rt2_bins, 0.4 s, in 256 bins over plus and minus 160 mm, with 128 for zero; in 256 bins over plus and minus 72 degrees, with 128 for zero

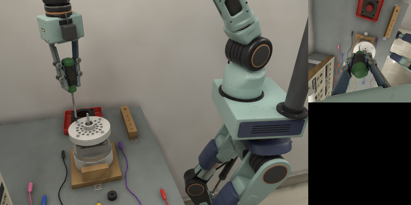R 569 89 300, 0 1 -100, -78 -62 -1, 26. Base. Camera 385 810 642, -6 -86 -51, -100 7 0

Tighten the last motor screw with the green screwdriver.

0 128 127 128 128 127 213 255 128 128 128
